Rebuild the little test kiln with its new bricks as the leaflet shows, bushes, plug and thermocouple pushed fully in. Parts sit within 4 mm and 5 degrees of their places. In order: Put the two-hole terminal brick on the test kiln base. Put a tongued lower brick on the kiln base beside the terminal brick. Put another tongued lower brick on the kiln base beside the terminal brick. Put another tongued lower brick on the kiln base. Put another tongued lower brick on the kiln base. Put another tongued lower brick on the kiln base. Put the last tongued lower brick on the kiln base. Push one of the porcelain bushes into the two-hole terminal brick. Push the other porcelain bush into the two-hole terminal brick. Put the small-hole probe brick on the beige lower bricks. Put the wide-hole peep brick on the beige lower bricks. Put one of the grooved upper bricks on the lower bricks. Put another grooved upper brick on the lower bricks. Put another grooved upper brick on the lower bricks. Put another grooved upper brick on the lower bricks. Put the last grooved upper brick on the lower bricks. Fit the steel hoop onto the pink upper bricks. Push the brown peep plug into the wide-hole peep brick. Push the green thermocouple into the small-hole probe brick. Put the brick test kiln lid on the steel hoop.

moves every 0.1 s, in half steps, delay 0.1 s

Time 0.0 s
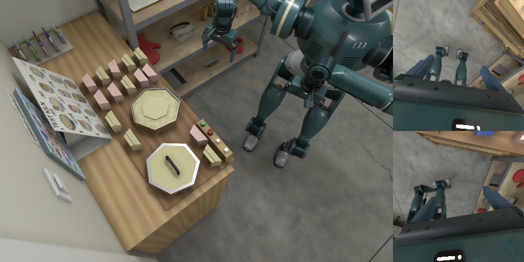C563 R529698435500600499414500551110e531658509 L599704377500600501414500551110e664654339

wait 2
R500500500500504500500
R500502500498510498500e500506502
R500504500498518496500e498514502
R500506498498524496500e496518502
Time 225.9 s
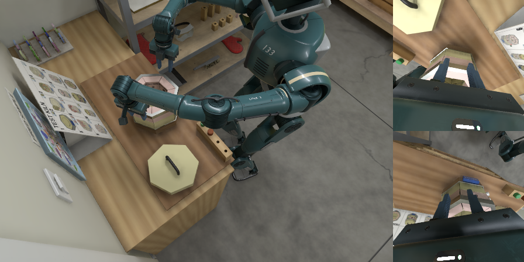C563 R473720438495599490593500462040e499683512 L451721377504599513407499537043e520666348

R511496592 L560488499524496490500
R514498616 L562494501528496488500
R516500630 L582496503536494485500
R518504628 L606496500544492485500e572524393
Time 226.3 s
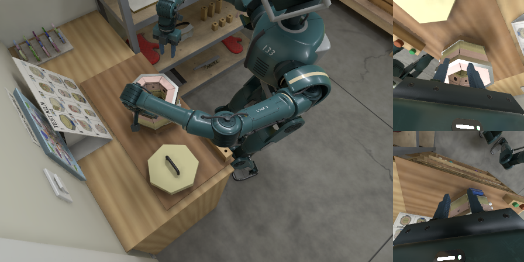C563 R476719462495599489593501462040e512681533 L467718377512593534406500534043e529667328

R516510618502500500500 L622502496550490483500
R514518604 L626510498552490483500
R509518576 L620532498552492483500
R505514546 L612552498550492485500
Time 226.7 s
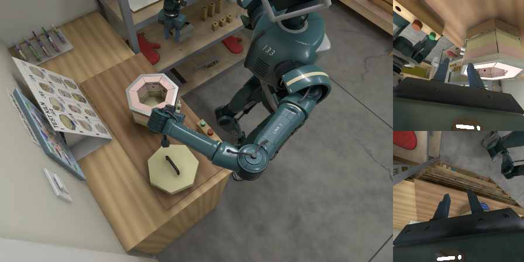C563 R479722482495599490593501462040e525680545 L490720376517577562404499528043e544673310

R502508520 L608568496548492485500
R500504506 L606570494546492487500e597552460
L598564494542492489500e586538473
L582554497536494491500
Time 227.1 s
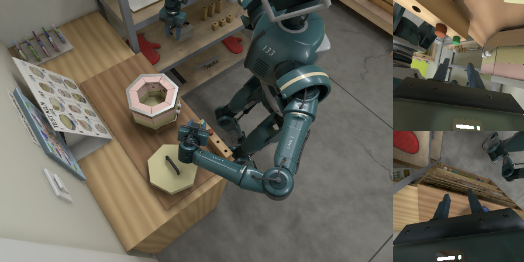C563 R479723486495599490593501462040e530680548 L512733375519550585402500521043e565686298

L560540497526496494500
L536524497516498496500
L516512498
L504504500
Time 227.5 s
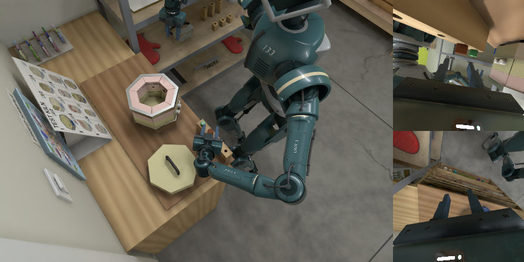C563 R479723486495599490593501462040e530680548 L523740375518534592402501519043e576691296

L500500500500500500500
hold
hold
L500512502
L500522504502500500500
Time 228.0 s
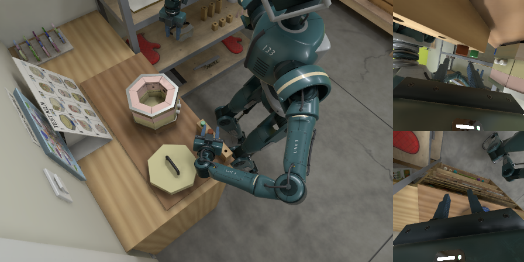C563 R479723486495599490593501462040e530680548 L523740375518534592402501519043e576691296

L500528502
L500526502
L502526502
L500522500
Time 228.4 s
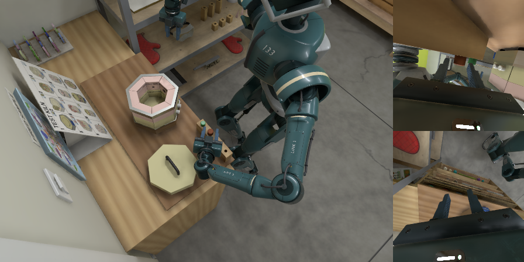C563 R479723486495599490593501462040e530680548 L523746375518533593402501519043e575694297

L500512500
L500504500
hold
L500500500500500500473
hold
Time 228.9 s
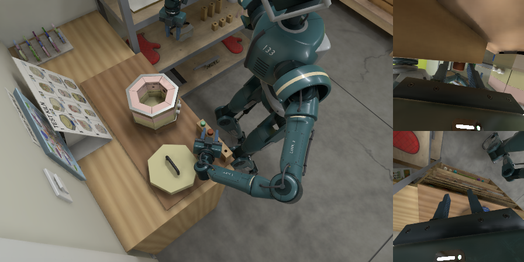C563 R479723486495599490593501462040e530680548 L523748375518533593402500518043e574695297

hold
hold
hold
hold
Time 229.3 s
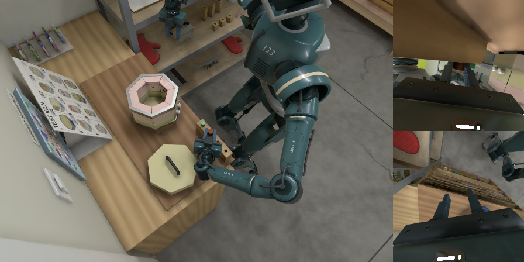C563 R479723486495599490593501462040e530680548 L523748375518533593402500518025e575695297

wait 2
L500484500
L500466500
L500446500
L500438502498500500500
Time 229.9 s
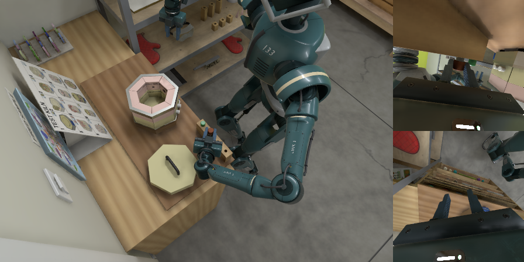C563 R479723486495599490593501462040e530680548 L523745375518533593402501518025e575694297

L496444512492504502500
L490452524482508504500
L481446546470514506500e450464507
L475436562458518511500
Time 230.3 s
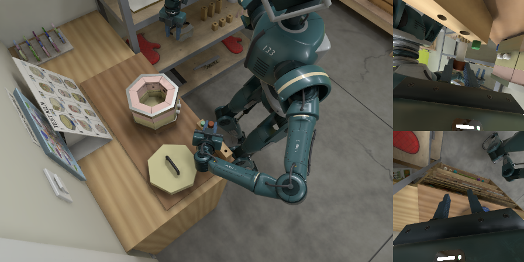C563 R479723486495599490593501462040e530680548 L523733378520540590402500521025e575689296

L473432568452520515500
L473434566452520515500
L477454556460516515500
L477474550466514515500
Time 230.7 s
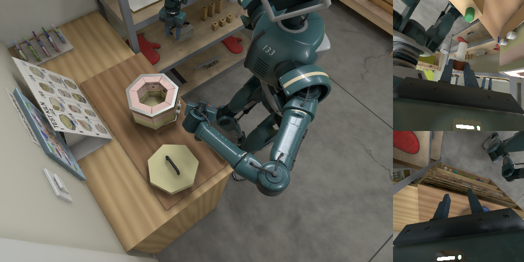C563 R479723486495599490593501462040e530680548 L517720391526568568406500535025e557678302

L473492558460518519500
L463500573448522525500e394428604
L455506589441526533500e388414646
L448504597437530541500e401422674
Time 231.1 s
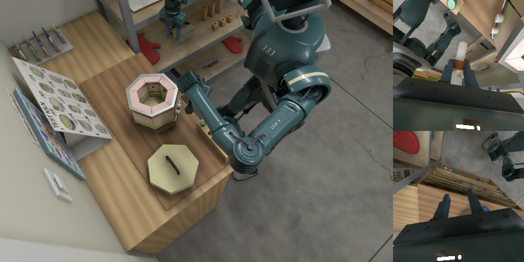C563 R479723486495599491593501462040e530680548 L511717404522589540412500548025e537666317

L449504593441530543500e425450675
L455502581451526539500
L467508563464520531500
L477518542476514524500
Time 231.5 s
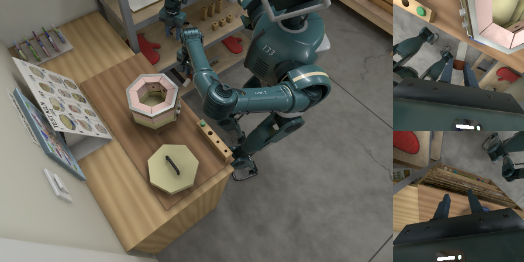C563 R479723486495599490593501462040e530680548 L501718423498600497424501565025e521653353

L479546534482512520500
R500500500 L479572536484510516500
L481576532486508514500
L482562520488508512500
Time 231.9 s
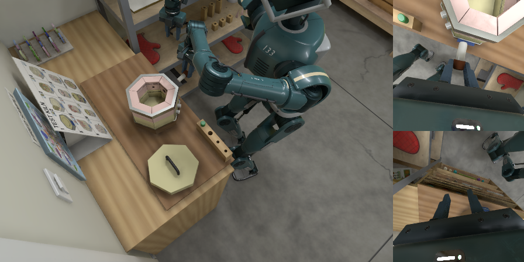C563 R479723486495599490593501462040e530680548 L496727432482597482430500571025e519654370

L480538500494506508500
L478518488
L484506488500500500500
L494502494
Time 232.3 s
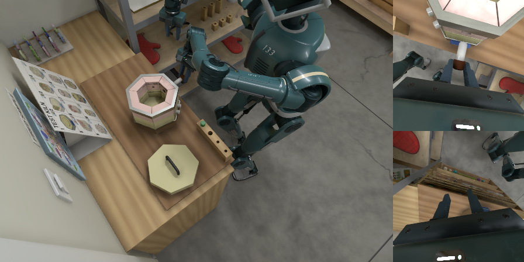C563 R479723486495599490593501462040e530680548 L492736434475594478433500574025e518658376

hold
hold
hold
L496498498498500502500
L494498496496498504500
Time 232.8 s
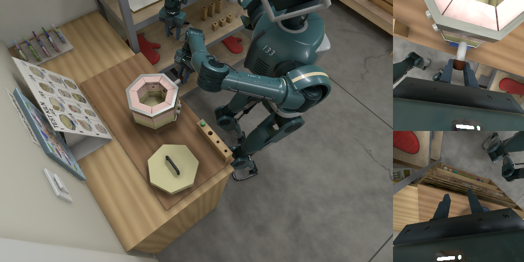C563 R479723486495599490593501462040e530680548 L491736433475594477433500574025e518659376

L494500496496498504500
L494500494496498502500
L494500494496500502500
L494500494
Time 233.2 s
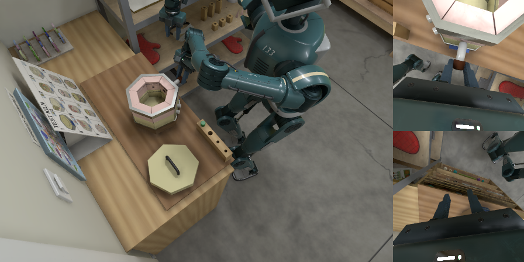C563 R479723486495599490593501462040e530680548 L490736432473593474432501573025e518658377

L494500494
L492500492
L490500490
L488500488
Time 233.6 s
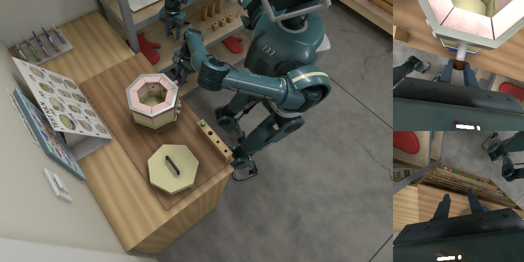C563 R479723486495599490593501462040e530680548 L488736430473593474432501574025e518658376

L484500486
L482500484
L482500484
L484500484
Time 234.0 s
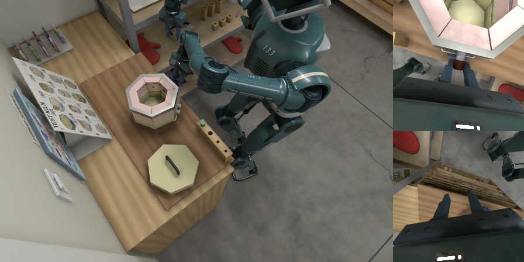C563 R479723486495599490593501462040e530680548 L485736427473593474432501574025e518658374

L488500488
L490498492
L492498494
L494500494
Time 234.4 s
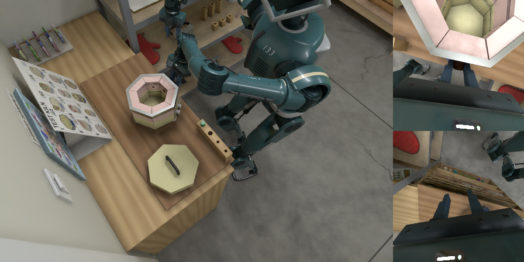C563 R479723486495599490593501462040e530680548 L482736425473593474432501574025e518659372

hold
hold
hold
L500500498500500500511
hold
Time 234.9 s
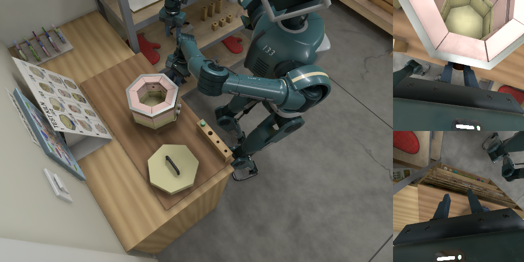C563 R479723487495599490593501462040e530680548 L482736424473593474432501574025e518659372

hold
hold
L502492504
L506476508
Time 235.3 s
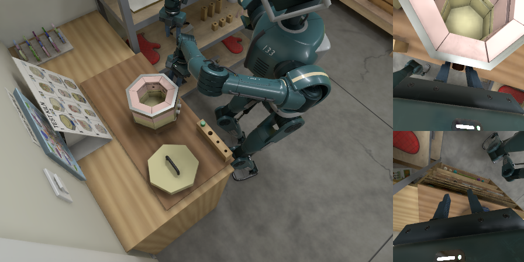C563 R479723486495599490593501462040e530680548 L482736424473593474432501574036e518659371

L512456510
L514438508
R502500494500496500497 L516434490502500498500
R506498486504488498500 L519446456504500496500
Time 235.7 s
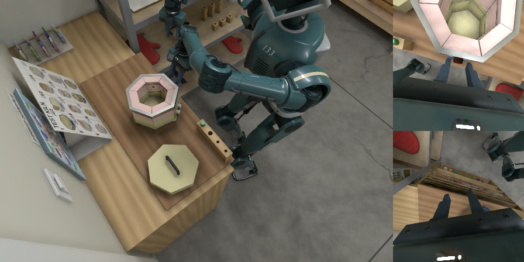C563 R479723486495599490593501462040e530680548 L484726426472593474432500574036e519654371

R514496470508478498500 L525462426506500492500
R519496450510468498500 L529478410508500490500
R521496446510462498500e453500465 L532490397510500490500
R517496454510464498500 L536496381512498488500
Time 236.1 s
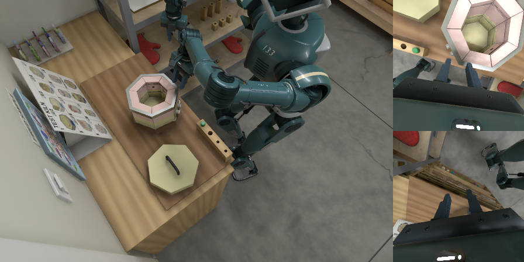C563 R482723479498600495598501480037e524681545 L489719410477595479433500574036e522648355

R519498454512462500500 L540500373512498486500
R523500442516450500500 L544502369510500486500e574510371
R527500424520436502500e433496427 L544504369510500486500e588512379
R530498405522426506500e424468407 L542502369512500486500
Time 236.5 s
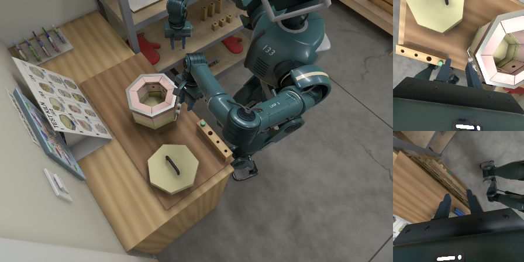C563 R486722467498600505599501514037e514681536 L498718383486598487432500574036e535649327

R534498393522418510500 L540504373512500486500
R534498389522416514500e436436379 L538504379510500488500
R532502393518420516500e452426381 L538512389510500488500
R528504400516424516500e466446383 L534522395508500490500
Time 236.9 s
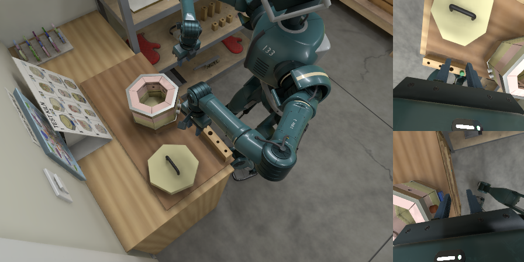C563 R493722444483597517574501567037e499673513 L506719357495600496433500574036e556655305

R528516396512424518500e476478382 L529526412506498492500
R526528390508422520500 L519522440502500494500
R530538385506420522500 L509514468500500496500
R534544379502418524500 L504506488500500498500
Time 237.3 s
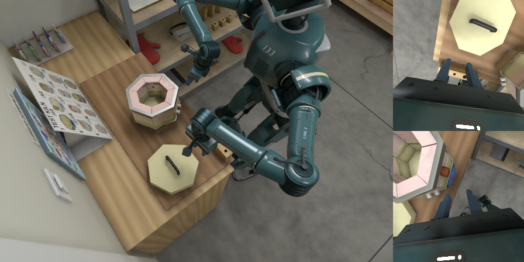C563 R499726421461592510525500597037e493666488 L511724341500600500433500574036e571662297

R536544375498416526500
R536542375494416524500
R534538385490424520500
R532534401490436516500 L498500500
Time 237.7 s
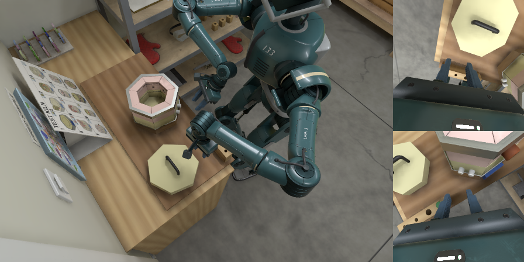C563 R506736395447583481465499594037e494668466 L511724340501600500432500574036e572662296

R525526426490452512500
R517516452492468508500
R508508476494484504500
R502502490498494500500
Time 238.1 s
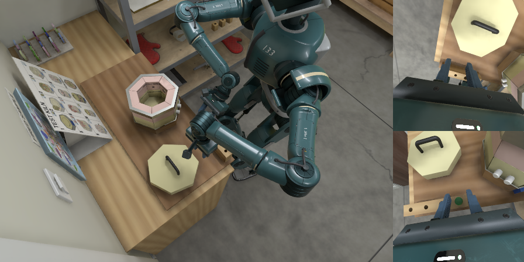C563 R511741381449577461438499578037e496671458 L511724340501600500432500574036e572662297

hold
hold
hold
hold
R498510500498500500500
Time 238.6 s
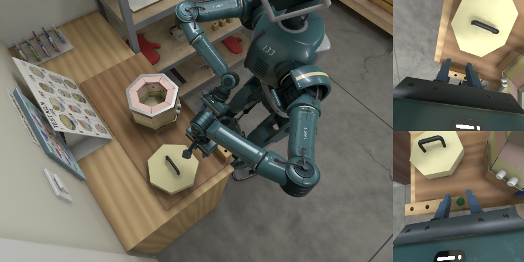C563 R511741381450577460437499577037e496671458 L511724340501600500432500574036e572662297

R498520500
R498526500498502500500
R500524500
R500524500
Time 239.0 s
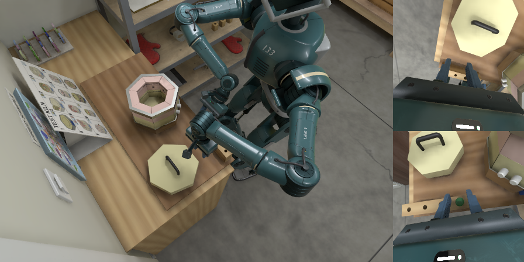C563 R511744381450576459437500578037e496674458 L511724340501600500432500574036e572662297

R500520500
R500512500
hold
R500500500
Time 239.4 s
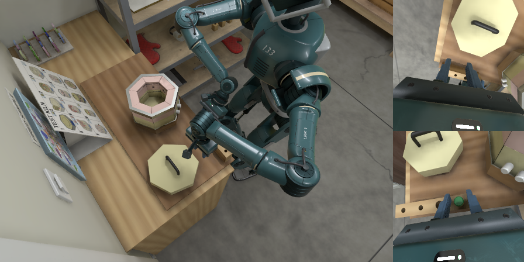C563 R511748381449576459438500578037e496676457 L511724340501600500432500574036e572662297

R500500500500500500474
hold
hold
hold
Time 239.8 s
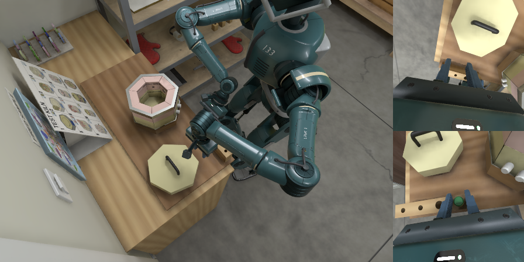C563 R511748381449576459438500578025e496676457 L511724340501600500432500574036e572662297

hold
hold
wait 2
R500484500
R500464500
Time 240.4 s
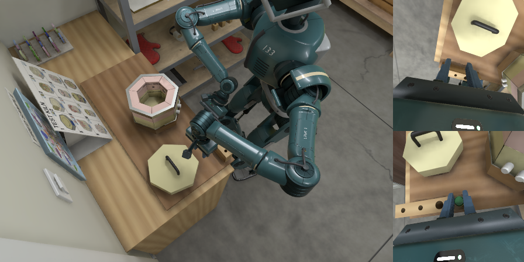C563 R511748381450576459438500578021e496676457 L511724340501600500432500574036e572662297

R500446500
R500438500
R498436502
R494442506502502498500
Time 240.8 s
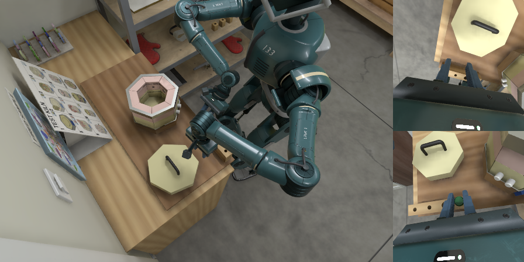C563 R511736381450576459437501578021e496670459 L511724340501600500432500574036e572662297

R484460520506514492500
R475474538512528482500
R459474565516546472500
R449466585517560462500
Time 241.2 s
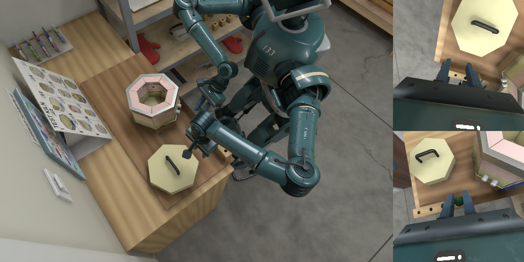C563 R507728387452583470449501586021e495664463 L511724340501600500432500574036e572662297

R444460595517568454500
R442458599513572448500
R442460599505574446500
R444464597497576446500
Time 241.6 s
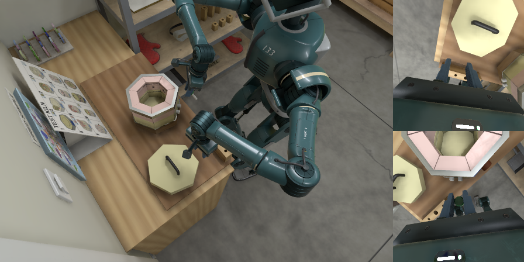C563 R495719407477597497497502600021e493661479 L511724340501600500432500574036e572662296

R443476591489576446500
R441490587483574448500
R439498583475574452500
R439498579469574456500
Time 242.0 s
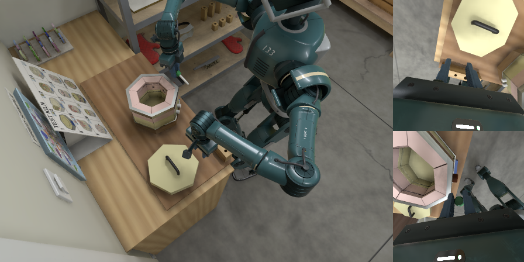C563 R483715426514598489551502586021e495667501 L511724340501600500432500574036e572662297

R441496571467568463500
R443498563468562471500
R455500545472550480500
R467506533476538486500
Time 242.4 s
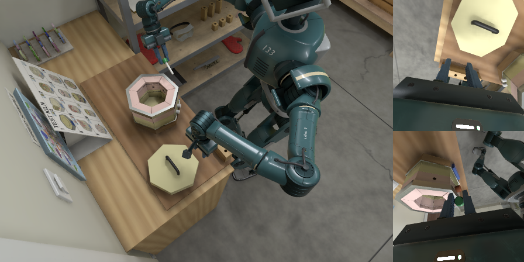C563 R471714441525586456586501551021e503675522 L511724340501600500432500574036e572662297

R467518533478534490500
R459530541476538490500
R453536545470542490500
R453540545470542492500
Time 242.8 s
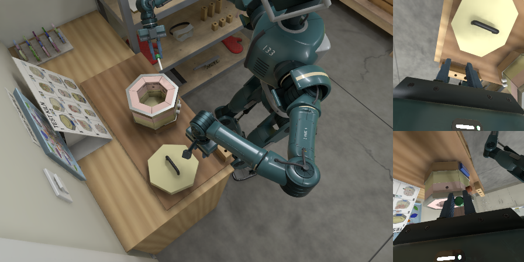C563 R463719449516575435597501525021e510681532 L511724340501600500432500574036e572662297

R465542535478530496500e535518531
R480542518488518500500
R492554502
R500566492
